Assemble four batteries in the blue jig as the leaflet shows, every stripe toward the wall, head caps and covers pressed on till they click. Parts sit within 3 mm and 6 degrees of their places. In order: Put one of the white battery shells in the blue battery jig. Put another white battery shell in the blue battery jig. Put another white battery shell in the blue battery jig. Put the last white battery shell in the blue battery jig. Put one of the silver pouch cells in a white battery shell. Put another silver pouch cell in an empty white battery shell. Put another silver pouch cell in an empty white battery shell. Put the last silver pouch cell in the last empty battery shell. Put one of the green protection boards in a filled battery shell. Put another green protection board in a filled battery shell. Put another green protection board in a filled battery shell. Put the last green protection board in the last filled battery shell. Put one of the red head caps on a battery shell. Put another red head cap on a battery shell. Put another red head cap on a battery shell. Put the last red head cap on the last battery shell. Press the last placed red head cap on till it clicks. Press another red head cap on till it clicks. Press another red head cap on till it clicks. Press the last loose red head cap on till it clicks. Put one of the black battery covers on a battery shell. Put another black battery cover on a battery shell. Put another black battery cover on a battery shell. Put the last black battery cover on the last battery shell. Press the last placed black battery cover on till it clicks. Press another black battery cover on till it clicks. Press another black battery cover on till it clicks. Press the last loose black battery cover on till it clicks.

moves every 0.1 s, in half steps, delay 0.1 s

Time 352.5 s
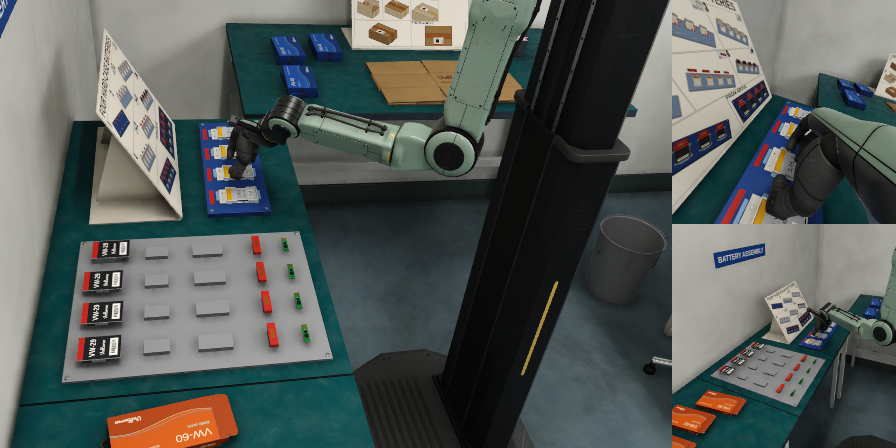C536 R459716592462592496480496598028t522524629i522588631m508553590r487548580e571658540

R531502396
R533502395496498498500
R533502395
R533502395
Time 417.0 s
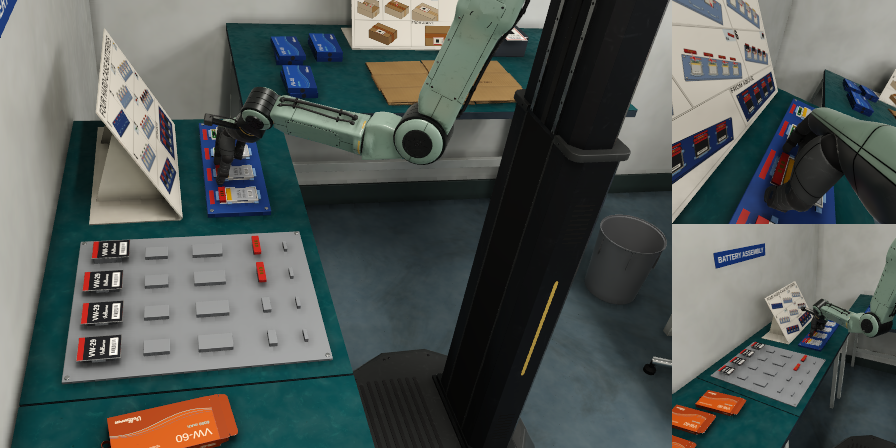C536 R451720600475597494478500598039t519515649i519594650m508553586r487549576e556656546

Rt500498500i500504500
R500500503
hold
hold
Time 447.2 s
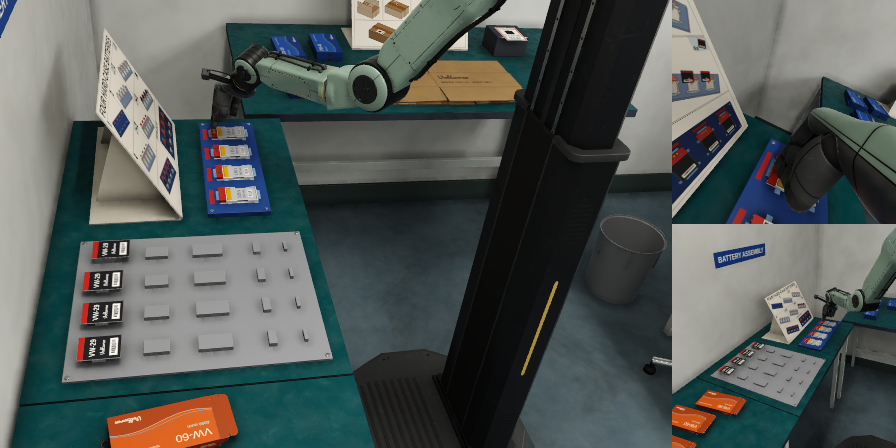C536 R442717646475597494478500598000t528553597i523557649m508553590r487549580e534643570

R500508500
R500514500
R500518500
R500522497i499504502
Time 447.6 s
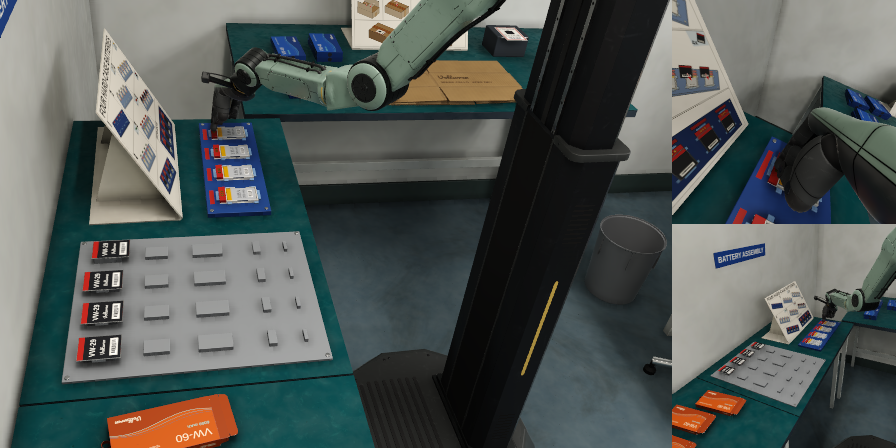C536 R442719646474596495478500598000t528553597i523556648m508553590r487549580e534643571

R502528496i499504502
Ri499504502
R503526493i499505502
hold
hold
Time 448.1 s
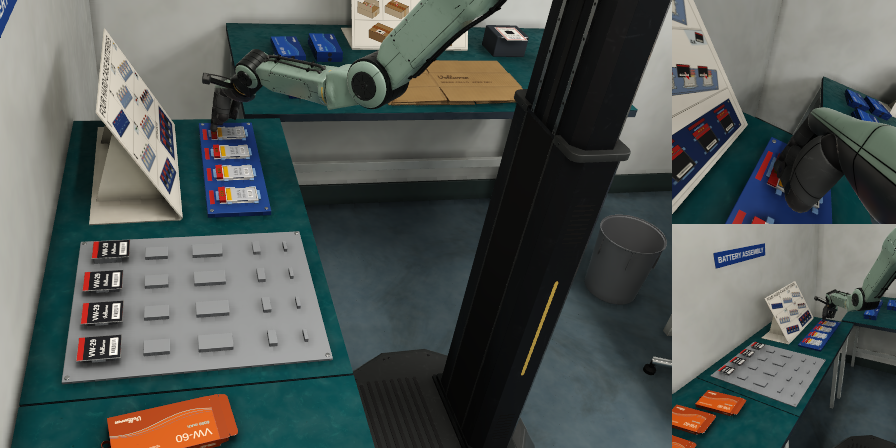C536 R441719647474596495478499598000t528553597i524553647m508553590r487549580e533642571

R501508492i499507502
R503492490i499508503
R503486488i499507502
R505484476i499504501
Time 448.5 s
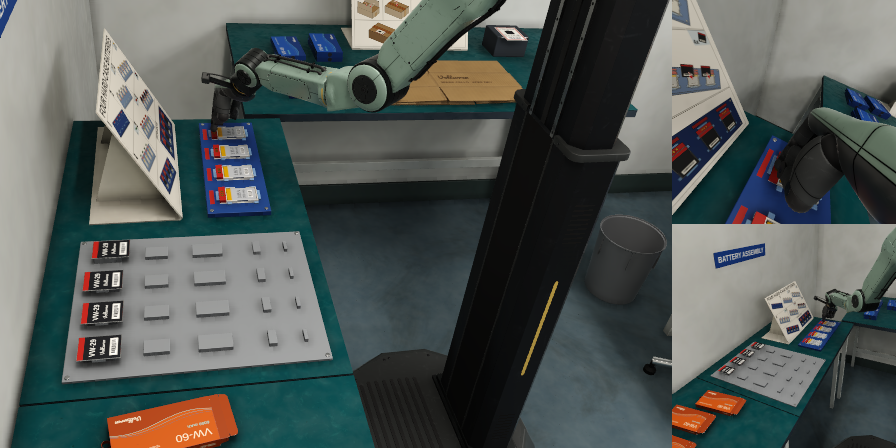C536 R442718646475597494478500598000t527553597i523558649m508553590r487549580e534643570

R512490449i500499500
R518494425
R517500418
R515506425
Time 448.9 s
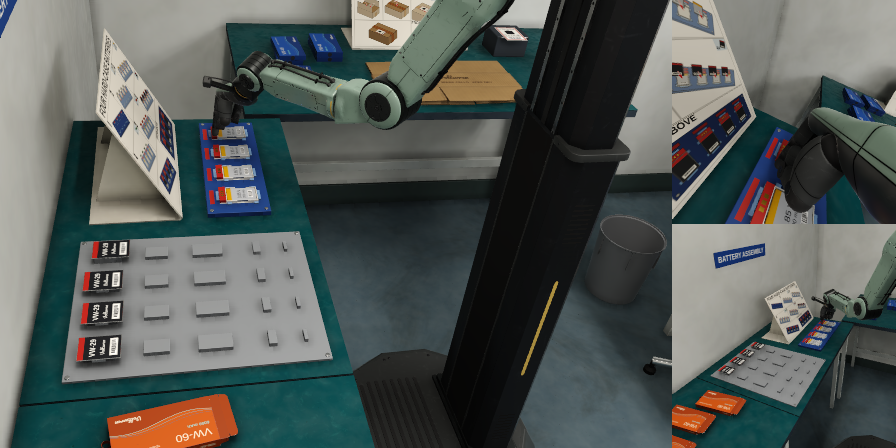C536 R445716633474597495479500598000t528553597i523558649m508553590r487549580e540648563

R512510445
R505514466
R501516484
R501520494
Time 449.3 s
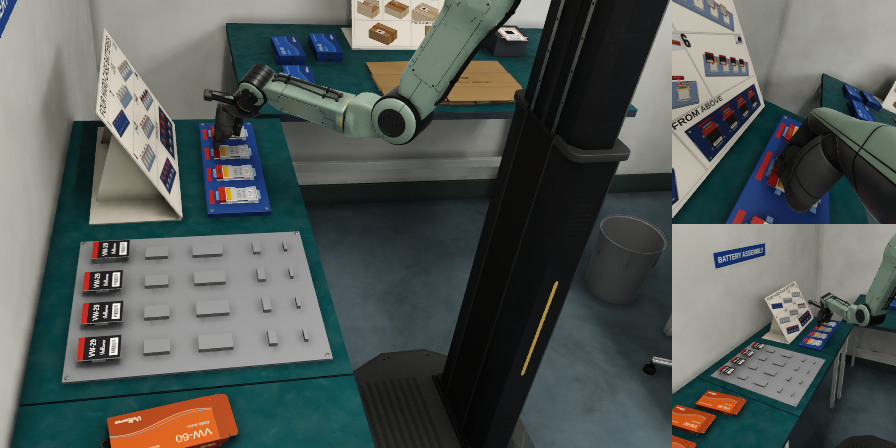C536 R447718623474597495478500598000t528553597i523558649m508553590r487549580e546652556

R502524499i500499500
R503528498
R502528496i500502501
hold
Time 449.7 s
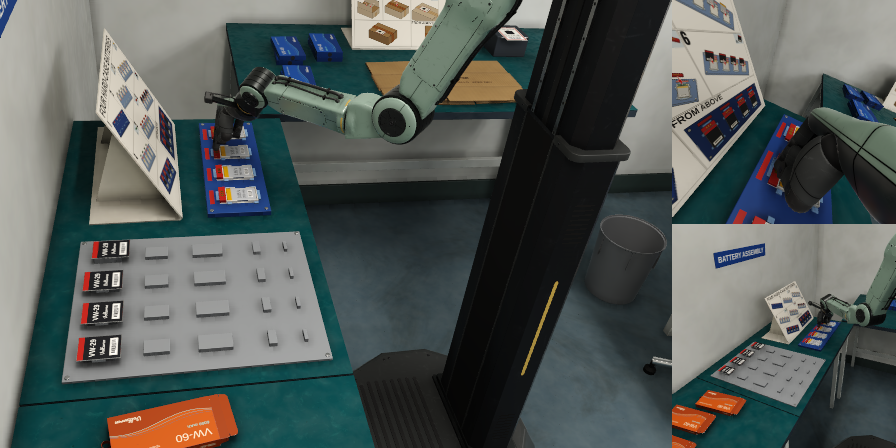C536 R447719624473596495478499598000t527552597i524555648m508553590r487549580e546652556

Ri499504501
hold
R503524493i499503501
R504510492
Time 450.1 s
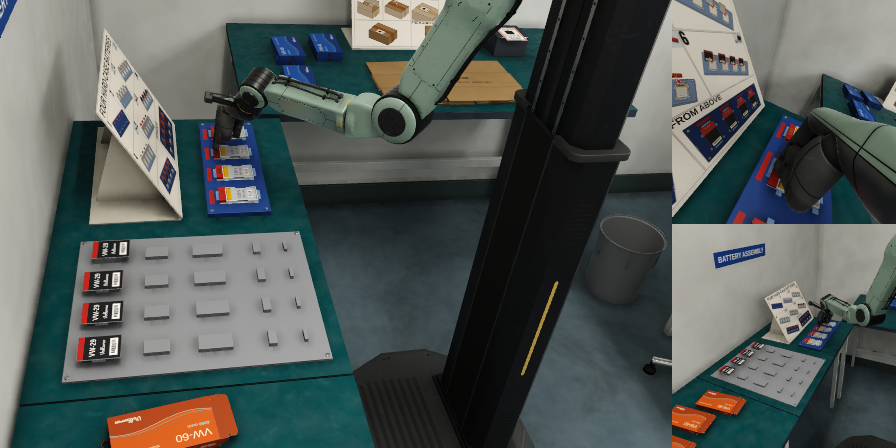C536 R446719624473596495479499598000t528553597i524555648m508553590r487549580e546652556

R503494490
R504488485
R507484475i500502501
R514490451i500501500
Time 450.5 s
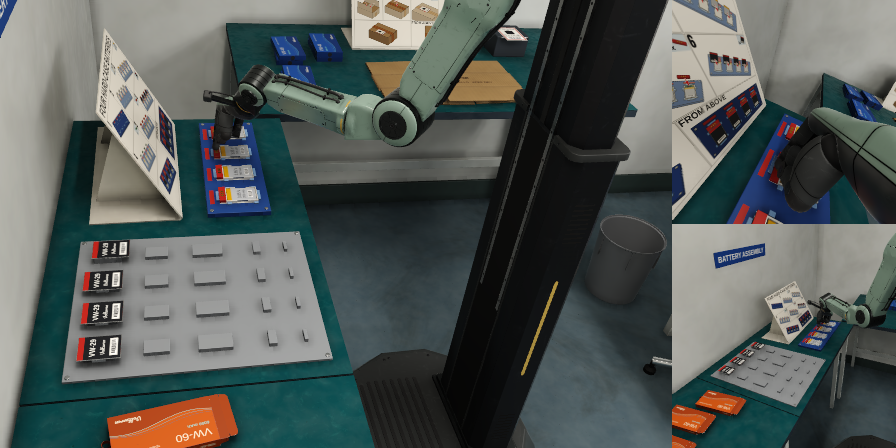C536 R447717621475597494478500598000t528553597i523558649m508553590r487549580e547653555

R516494427
R517502418i500499500
R515506425i500502501
R510510446i500501500
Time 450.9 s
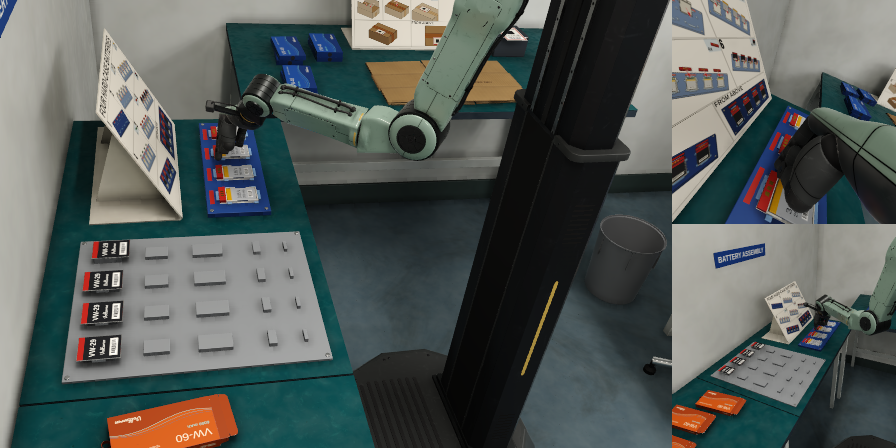C536 R451716606474597495479499598000t527553597i523557649m508553590r487549580e554655548

R507512468
R501516484
R501520494i499502501
R500522500
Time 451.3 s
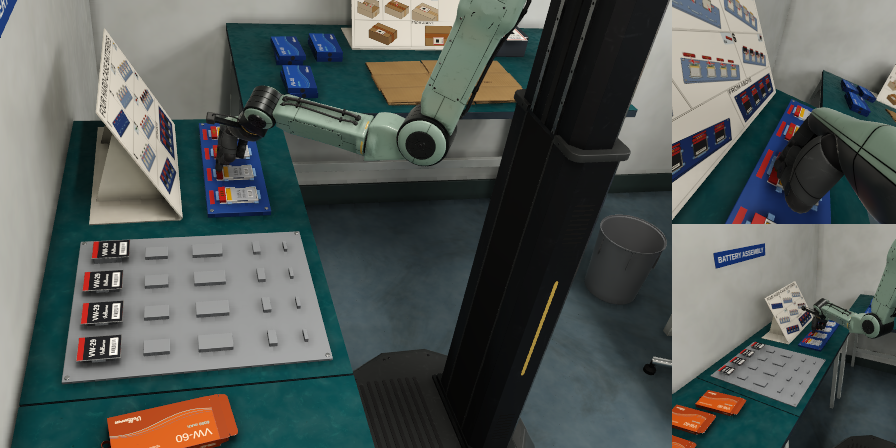C536 R452719600474596495479499598000t527552597i524556648m508553590r487549580e558656545

R502528499
hold
hold
R502510496
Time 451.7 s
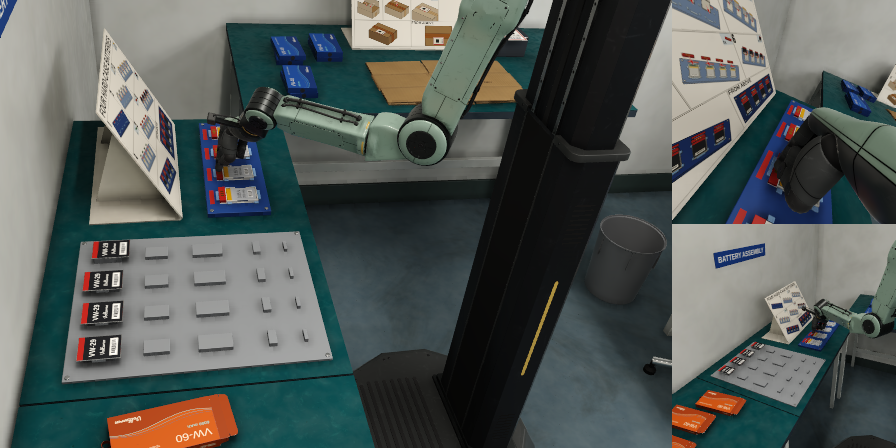C536 R452719600473596495479499598000t527552597i524555648m508553590r487549580e558656545

R503494493i499505502
R503488488
R507486475
R512488449i500499500
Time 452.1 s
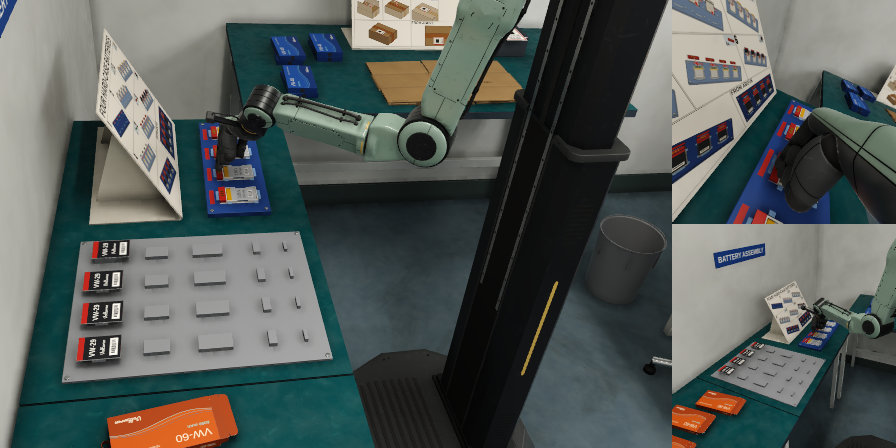C536 R452717598475597494478500598000t528553597i523559650m508553590r487549580e558656545

R516494427500502500500
R516500419
R513506426i500499500
R510510446
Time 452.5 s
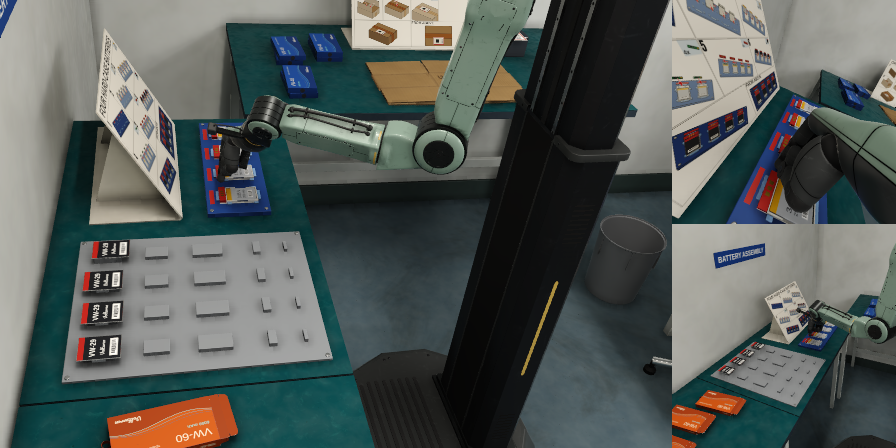C536 R456717581474597495479499598000t528553597i523558649m508553590r487549580e566658540

R507512468
R504516485
R502520496
R502524499
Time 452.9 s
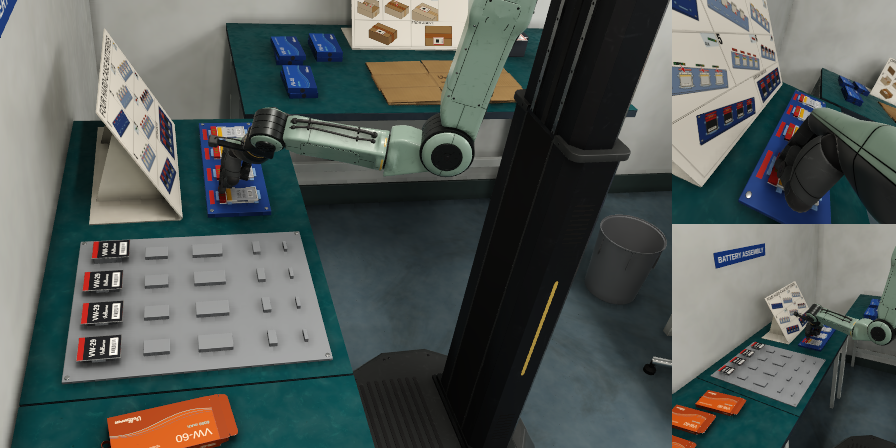C536 R457719577474596495479499598000t528553597i523557649m508553590r487549580e567658540

R500528497i500500501
R500528497
Ri500503501
Ri499504501
hold
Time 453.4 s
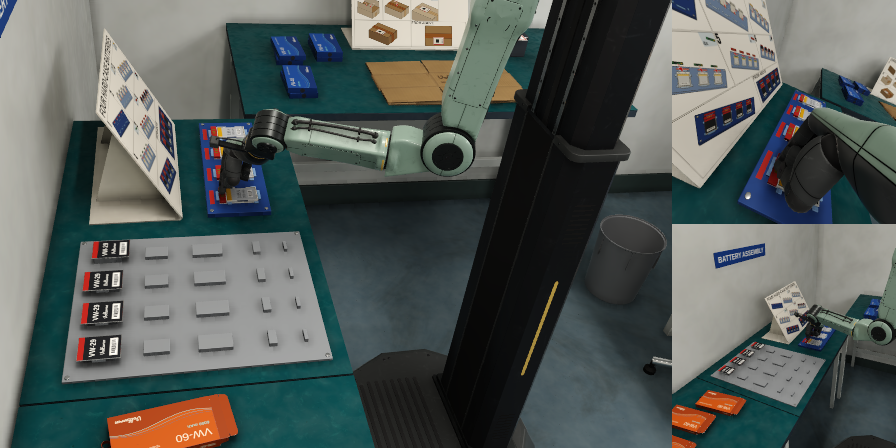C536 R457719577473596495479499598000t527552597i524554648m508553590r487549580e567658540

R500524497
R500510497
R500494497i499505502
R500484497498500501500i499505502
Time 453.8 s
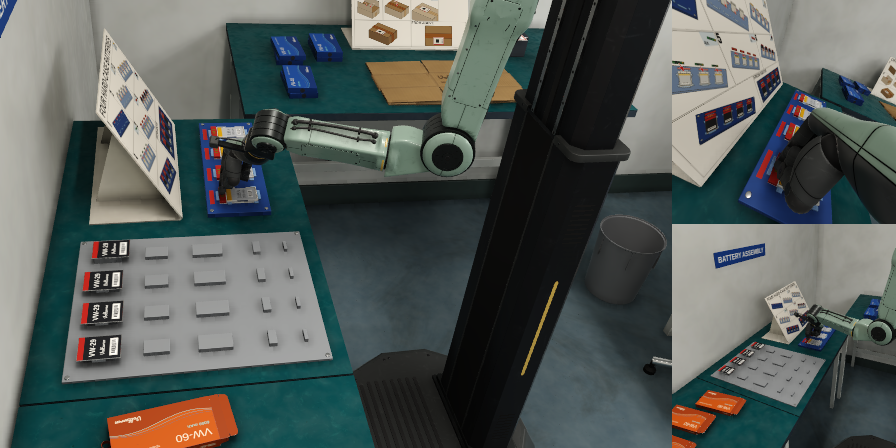C536 R457719577474596495479500598000t527552597i523556648m508553590r487549580e567658540

R500476500499500506500
R504482502497500512500i500499500
R504488502494498519500
R504488502496500515500
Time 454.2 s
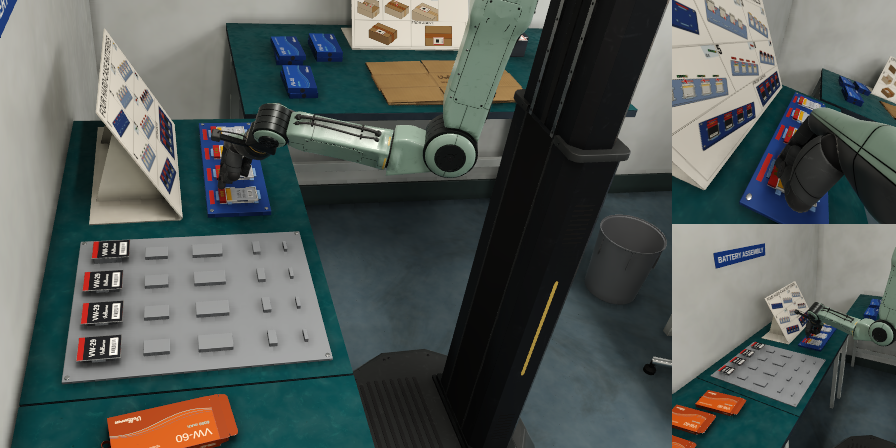C536 R457715576470595493479500598000t528553597i523560650m508553590r487549580e570658539

R500484500499500508500
R499488498
hold
hold
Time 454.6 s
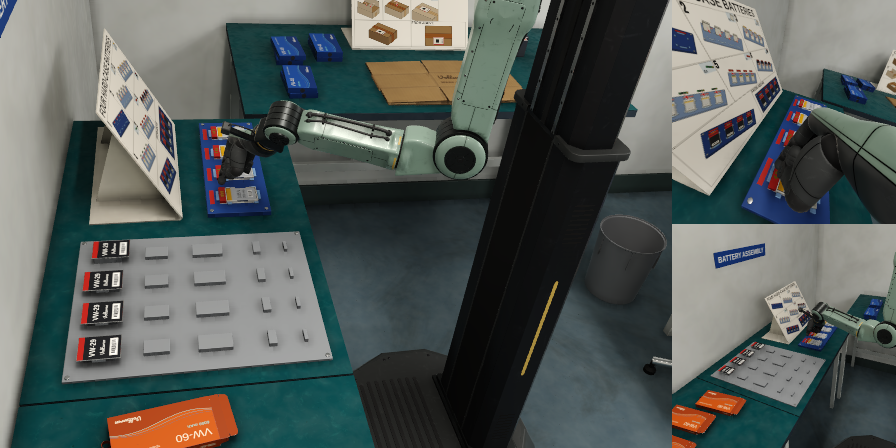C536 R457712576463592491479500598000t528553597i523557649m508553590r487549580e574658539

hold
hold
Re502508499
R500498500e502516499
Re502522499
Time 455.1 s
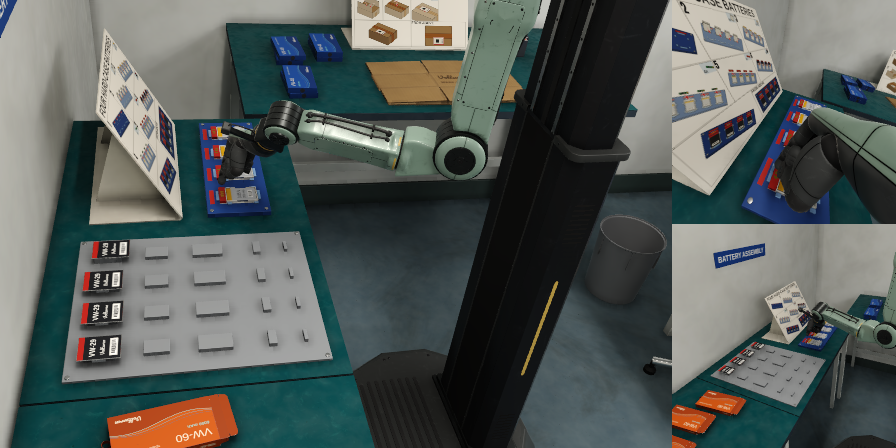C536 R457712576463592492479500598000t528553597i523557649m508553590r487549580e574659539

Re500526500
Re500532500
Re500536500
Re498538501
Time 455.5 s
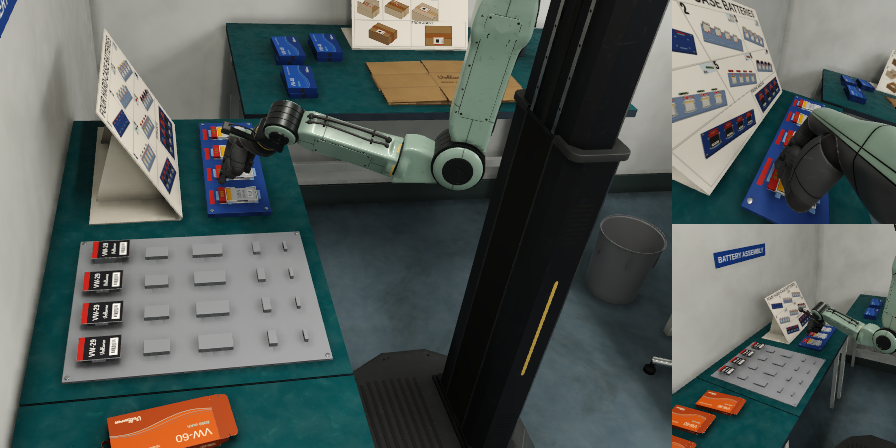C536 R457712576463592492479500598000t528553597i523557649m508553590r487549580e574664539

Re497540500
R500500500e496540501
Re496540501
Re494538502
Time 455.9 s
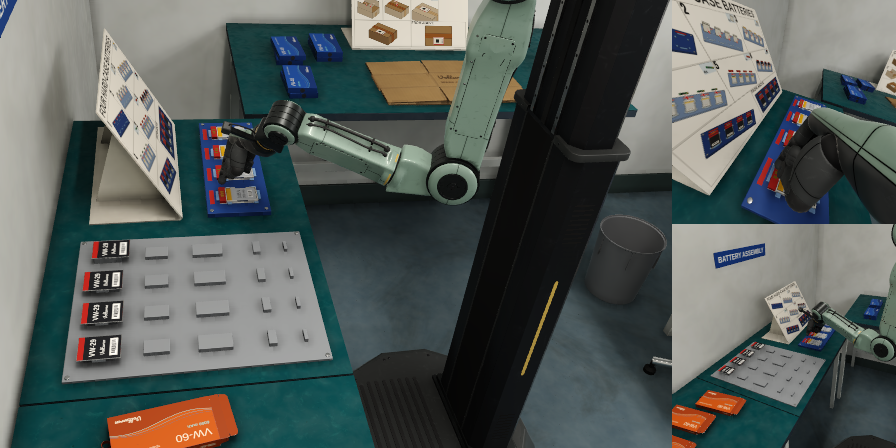C536 R457712576463592492479500598000t528553597i523557649m508553590r487549580e573675539

Re494534502
R500502500500500500500e494528502
Re496522501
hold
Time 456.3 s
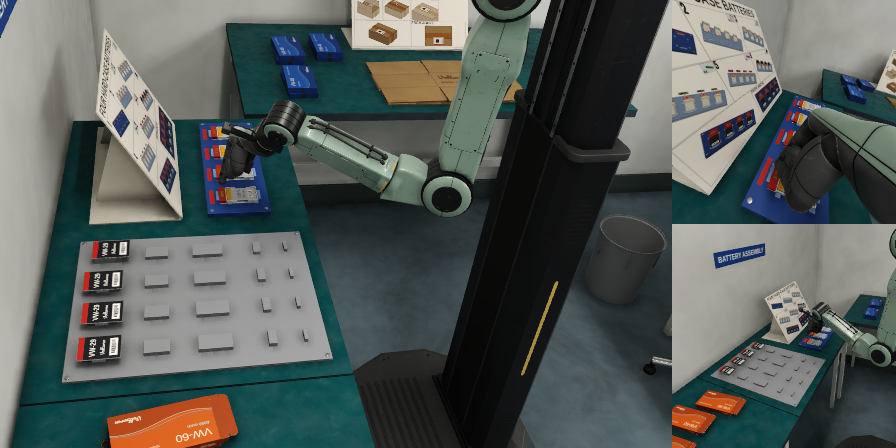C536 R457712576463592492479500598000t528553597i523557649m508553590r487549580e572681539

Re497510500
hold
hold
hold
